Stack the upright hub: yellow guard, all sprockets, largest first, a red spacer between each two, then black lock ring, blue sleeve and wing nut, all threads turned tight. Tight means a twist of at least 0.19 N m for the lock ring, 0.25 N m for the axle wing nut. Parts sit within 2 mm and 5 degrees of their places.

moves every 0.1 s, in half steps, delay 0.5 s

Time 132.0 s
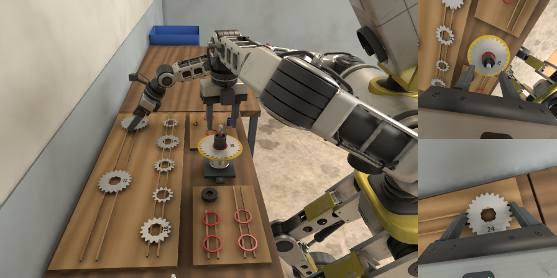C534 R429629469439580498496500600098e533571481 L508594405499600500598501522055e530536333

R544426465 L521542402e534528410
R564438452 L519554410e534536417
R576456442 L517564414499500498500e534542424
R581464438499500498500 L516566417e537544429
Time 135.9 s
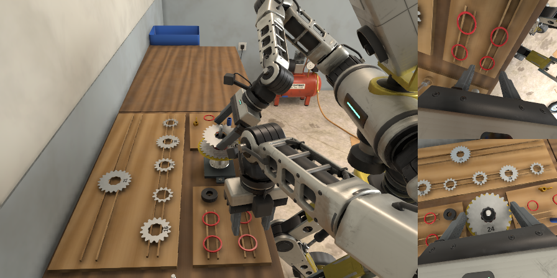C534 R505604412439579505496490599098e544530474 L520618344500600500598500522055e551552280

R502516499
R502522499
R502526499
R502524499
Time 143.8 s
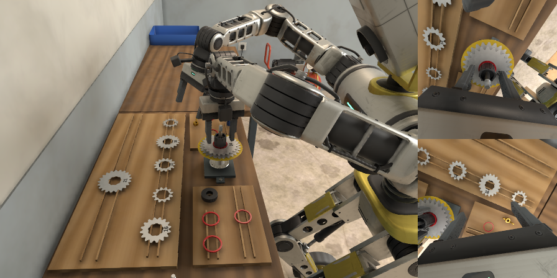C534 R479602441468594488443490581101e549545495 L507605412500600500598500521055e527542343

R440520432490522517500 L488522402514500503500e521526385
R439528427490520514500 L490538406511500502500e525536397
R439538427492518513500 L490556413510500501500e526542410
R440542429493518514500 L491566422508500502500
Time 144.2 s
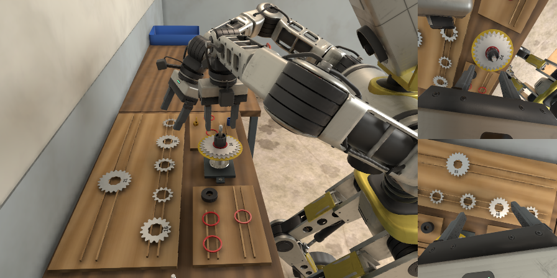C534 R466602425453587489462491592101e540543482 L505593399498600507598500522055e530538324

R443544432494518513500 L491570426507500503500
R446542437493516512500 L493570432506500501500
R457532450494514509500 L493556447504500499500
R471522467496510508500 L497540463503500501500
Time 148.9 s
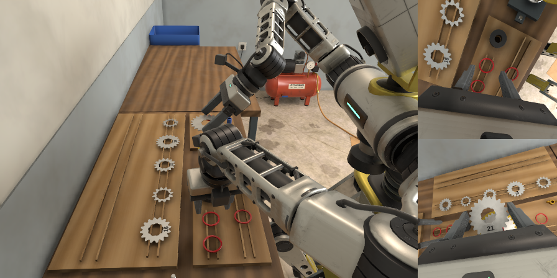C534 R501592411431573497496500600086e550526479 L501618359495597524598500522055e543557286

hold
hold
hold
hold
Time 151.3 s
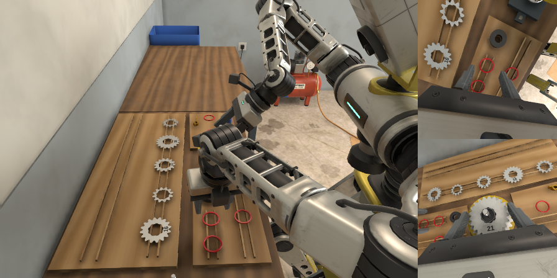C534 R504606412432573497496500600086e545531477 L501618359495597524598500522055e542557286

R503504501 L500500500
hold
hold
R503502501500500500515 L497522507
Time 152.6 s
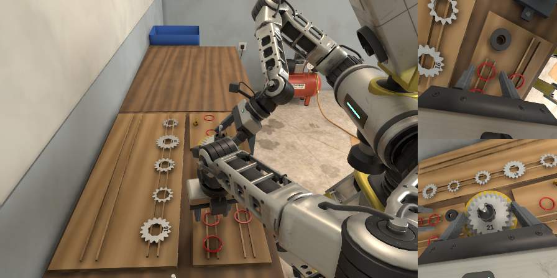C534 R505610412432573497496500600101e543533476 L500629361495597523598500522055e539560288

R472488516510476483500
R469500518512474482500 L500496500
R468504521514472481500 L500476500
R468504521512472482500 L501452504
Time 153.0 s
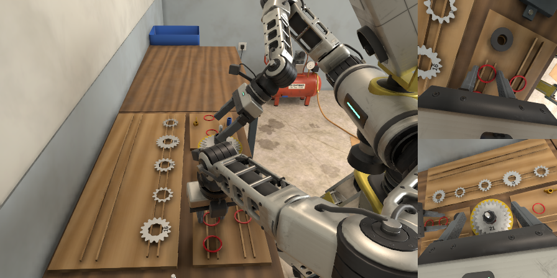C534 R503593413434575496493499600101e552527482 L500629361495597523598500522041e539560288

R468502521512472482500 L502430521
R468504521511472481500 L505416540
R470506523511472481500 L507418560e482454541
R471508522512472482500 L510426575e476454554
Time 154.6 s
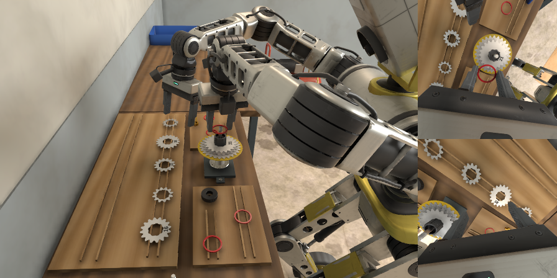C534 R473608434491599495419496559089e535549478 L506593408495597523598500522041e529539327

hold
hold
hold
R500500500
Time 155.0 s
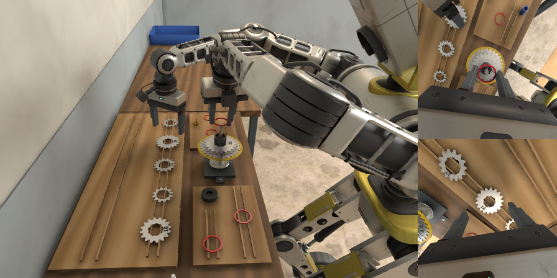C534 R466618439500600500412500547089e530557471 L506593413495597523598500522041e528539331

hold
hold
L500520500503500493500
L500540500504500485500
L497548499505500482500
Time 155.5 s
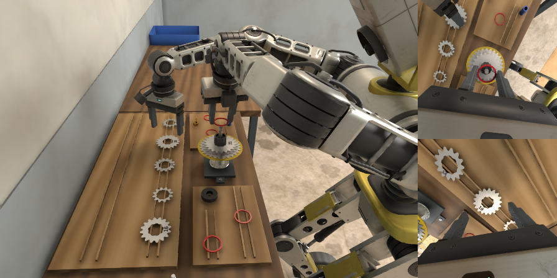C534 R465618440501600500411501547089e530557470 L506593413495597523598500522041e528539331

L496542501504500485500
L497526499502500489500
L500512500502500492500
L504504502
L508502502
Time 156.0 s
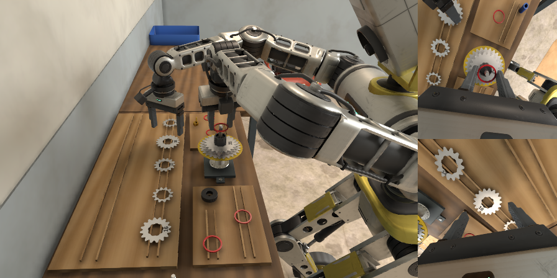C534 R465618440501600500411501547089e530557470 L506600413503596526597491522041e526545330

L506502501497500507500e506484501
L503504501497500514500
L503504501497500517500
L502506499496500515500
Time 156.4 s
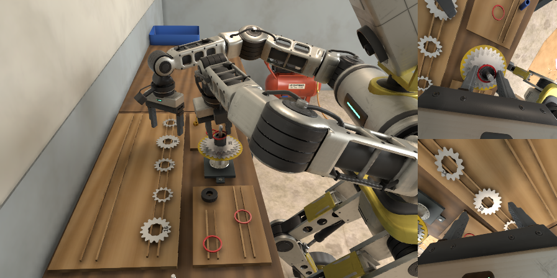C534 R465618440501600500411501547089e530557470 L506604413510596528596484521041e524549330

L500508500497500509500
L500510500
L500512500
L500514500
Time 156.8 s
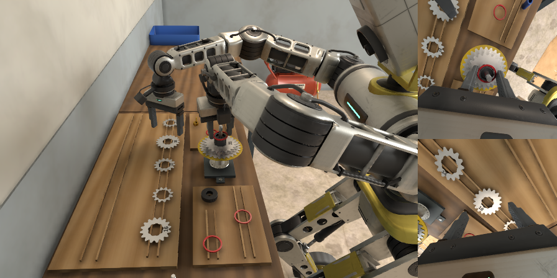C534 R465618440501600500411501547089e530557470 L506605413499597525597495522041e526546330

L500516500
L500516500
L500510500
hold
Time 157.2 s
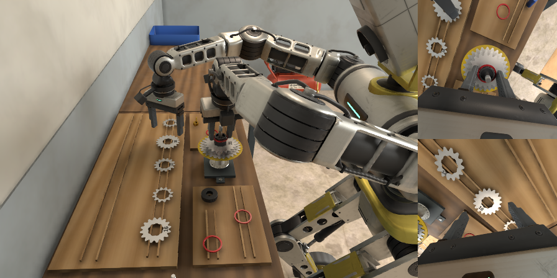C534 R465618440501600500411501547089e530557470 L506607413497597524598498522041e526545330

hold
R500522500 L500500500500500500514
R499546498499500503500e497516502
R497554499e494518499
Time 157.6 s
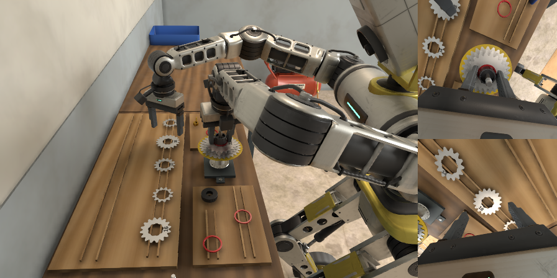C534 R465618440501600500411501547089e530557470 L506610413497597524598498522041e525547330

R498548501 L500496500
R500530500 L498478501
R500510500500500500476 L497454499500500500526
L496428493e514466496
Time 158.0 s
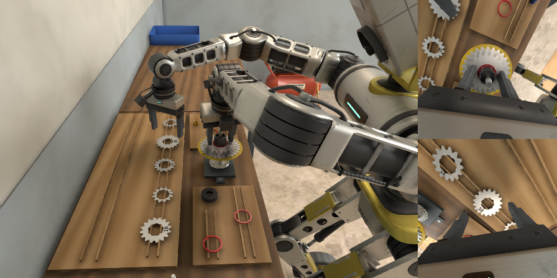C534 R465625439500600500411500546089e530559470 L507610413497597524598498522055e525547330

L491418482499498498500e518462491
R500500500 L472440454493492497500e515476476
L453474423489484498500e508492466
L442494406488482496500e507500459
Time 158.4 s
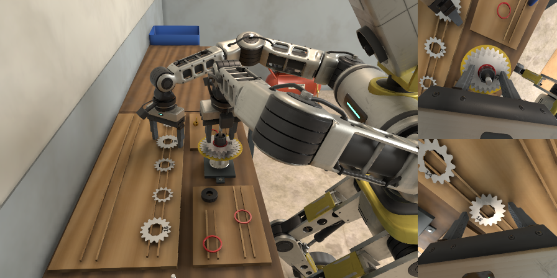C534 R465630440500600500411500547077e529562470 L506605413497597524598498522081e526545330

R500496500 L441502405488482496500e504504463
R500478500 L442508406485482496500e503508469
R500456500 L444518410485482496500e502512474
R500432500 L447532413489484498500e500518471
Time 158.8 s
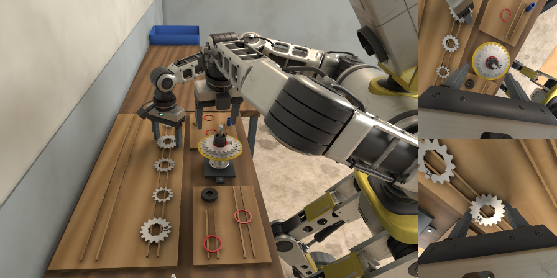C534 R465630439500600500411500546074e529562470 L499592401496598519595498530081e529540325

R500414500 L449544416492488498500e497524473
R502404499 L452556421493490497500e496530476
R502402499 L455564426493492497500e494534480
R507402496 L455566429493492500500e493536483
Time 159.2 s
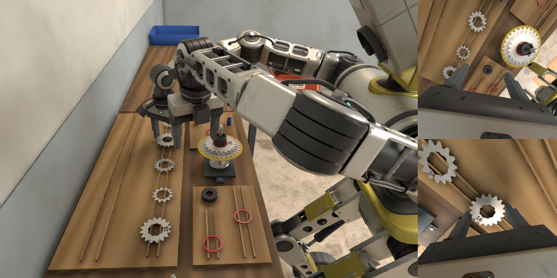C534 R465625439499600500411500546074e530559470 L487594382498600510591498541081e530542318

R518408488 L458562434493490500500e492536488
R542432472 L469550446494492499500e494526494
R564458459 L477534462497496499500
R578486450 L488516482
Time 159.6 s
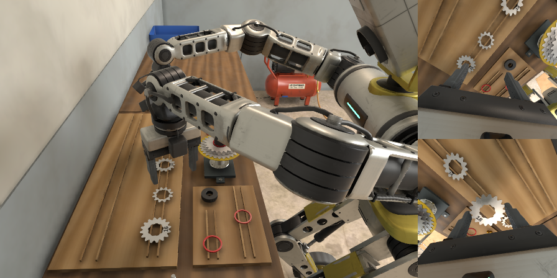C534 R465602439499600500411500547074e531550469 L475608363500600503587498549081e529548312

R583506447e523478528 L497504495
R584516446e521480520 L500500500
R581516445e516484513
R581516445e512486507
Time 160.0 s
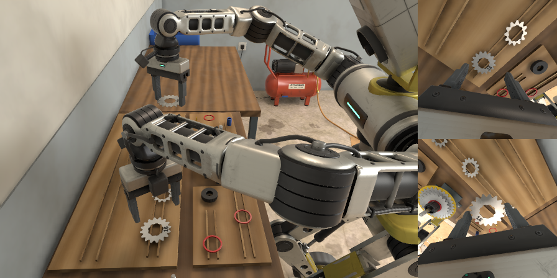C534 R476589432499600500411499546074e536541471 L469618352501600500585499553081e527554311

R576514449e508486502
R561512459e505488497
R543508471
R523504484
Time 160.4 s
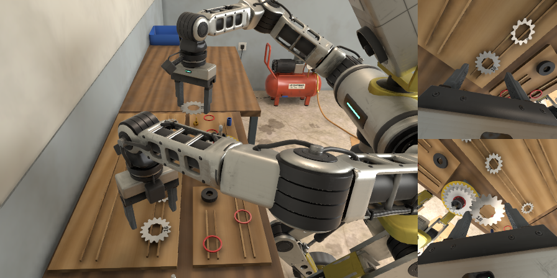C534 R492591422499600500411499546074e540537476 L469618352500600500585500553081e527555311

hold
hold
hold
hold
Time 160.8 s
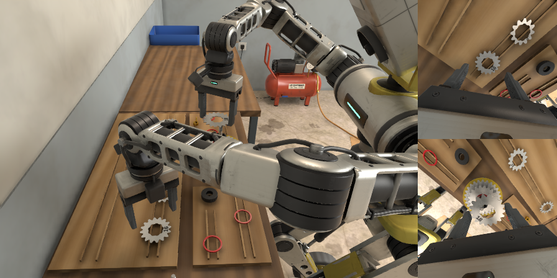C534 R506594413499600500411499546074e542534475 L469618352500600500585500553081e527555311

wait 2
R500522500503500505500
R500544500506500508500
R501550497508500512500
R502542496509500513500
R502526499505500511500
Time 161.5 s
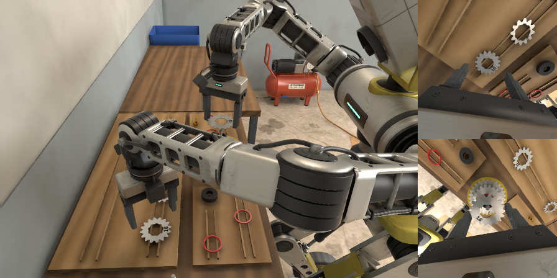C534 R507594412500600500411500546074e542534475 L469618352500600500585500553081e527555310

R500510500503500508500
R497504502
R495502503e502496499
R495502503496500493500e499502503
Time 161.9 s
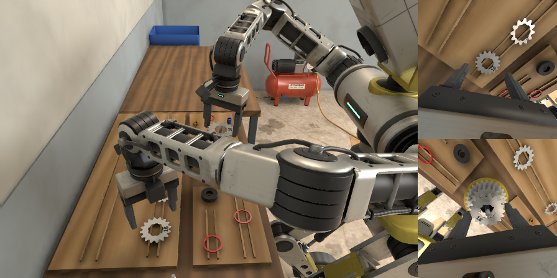C534 R507603412493600505412491546074e540535473 L469618352500600500585500553081e527555310

R496504501493500486500
R498506501492500484500
R500506500491500487500
R500506500496500493500
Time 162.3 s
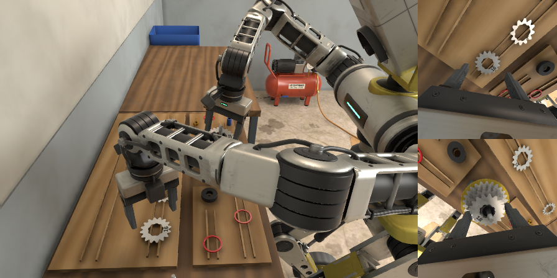C534 R507606412488599507412486546074e540535473 L469618352500600500585500553081e527555310

R502510499
R502518499
R500524500
R500518500
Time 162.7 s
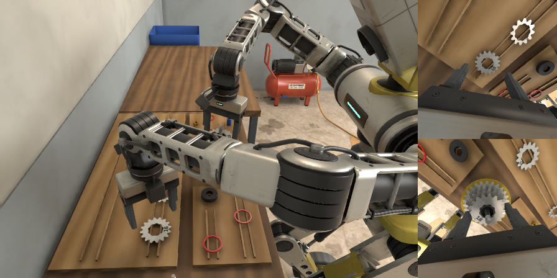C534 R506607412499600501411499546074e539538475 L469618352500600500585500553081e527555310

hold
hold
R500502500500500500515
hold
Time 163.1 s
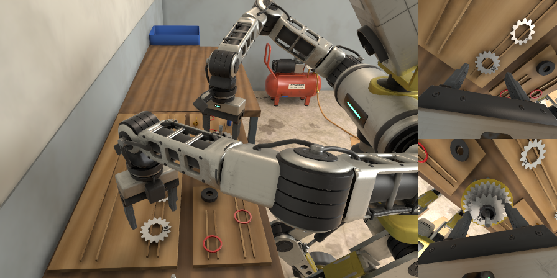C534 R507610412500600501411499546074e538540475 L469618352500600500585500553081e527555310

hold
hold
R502488499
R500468500
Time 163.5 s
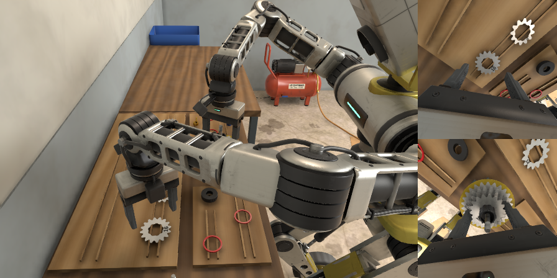C534 R507611412500600501411500546079e538540475 L469618352500600500585500553081e527555310

R499444503
R500420507e521468503
R496424519500508500500e526468509
R495454539500522500500e526482524
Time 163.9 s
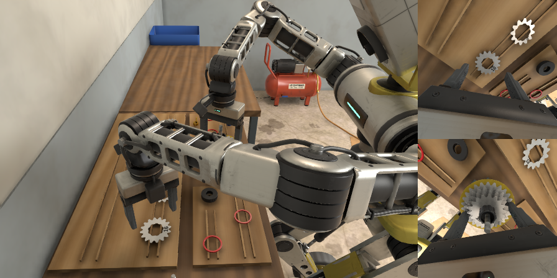C534 R507611412500600501411500546089e538540475 L469618352500600500585500553081e527555310

R493482555499532498500e525494537
R492496563499536498500
R491502566500536500500
R491506566501536502500
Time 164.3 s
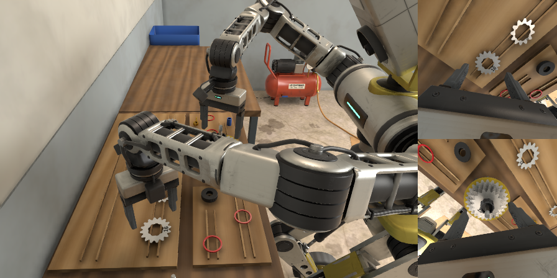C534 R506595414500600501413499548089e542534476 L469618352500600500585500553081e527555311

R494512562500536500466
R494518559500534500500
R492536560500530500500e520514533
R491558566502522499500e518522534
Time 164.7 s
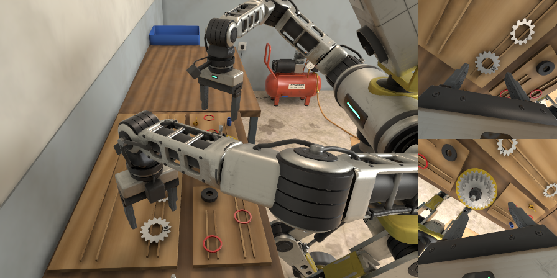C534 R505593426500600500426500567089e548534485 L469618352500600500585500553081e527555310

R492574563502518499500e513534534
R493584555500516500500e508538530
R496576544500512500500
R497558531500510500500
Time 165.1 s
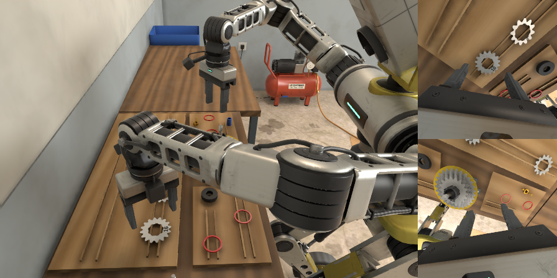C534 R503598441500600500449500586055e553538494 L469618352500600500585500553081e527555310

R498536518501506502500
hold
hold
R500500500
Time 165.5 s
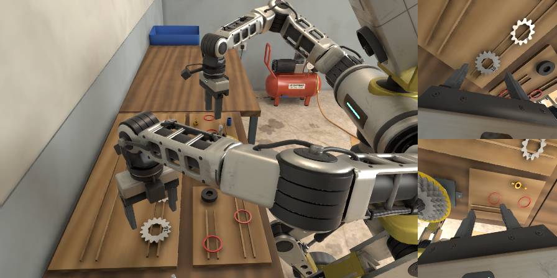C534 R502613453501600500459500591055e554545500 L469618352500600500585500553081e527555310

R500500500
hold
hold
hold
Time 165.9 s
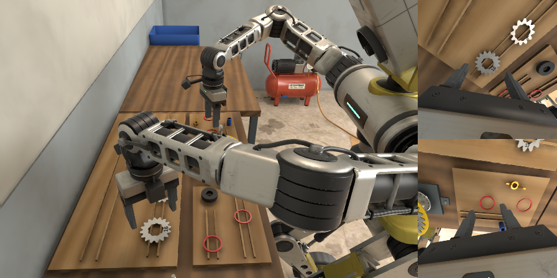C534 R501620456500600500462500592055e555547501 L469618352500600500585500553081e527555310

hold
R500522500
R500546500
R501554502e490536507
R501548502e491542508
R500530500
R499510498498500501500
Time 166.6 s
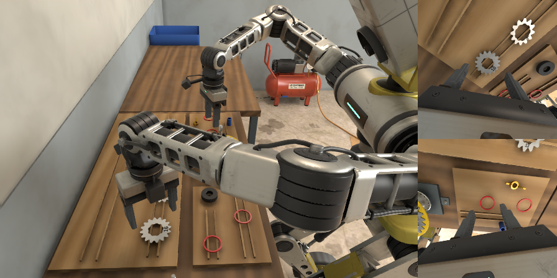C534 R501621456500600500462500592055e554548502 L469618352500600500585500553081e527555311

hold
hold
R500502500500500500476
hold
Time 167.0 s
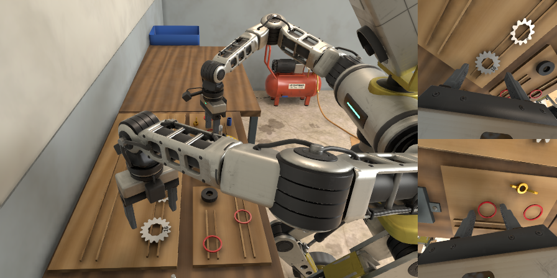C534 R502631456500600500462500592055e552555503 L469618352500600500585500553081e527555311

hold
hold
R500498500
R500480500
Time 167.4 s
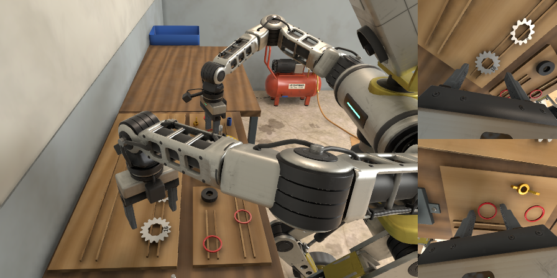C534 R501631456500600500462500592049e553555503 L469618352500600500585500553081e527555311

R501456497
R501432487
R504416473
R504414456e493458476
R505418443e487454466
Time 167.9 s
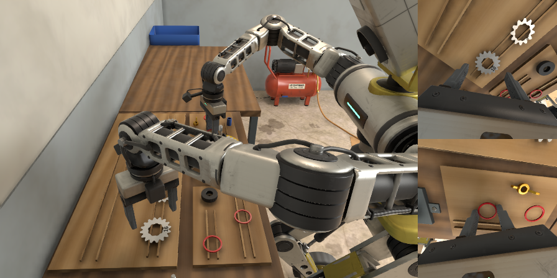C534 R502630456500600500462500592040e553555503 L469618352500600500585500553081e527555310

R508420437e484458462
R508424432e482460459
R508438425e477462451
R508454415e474466443
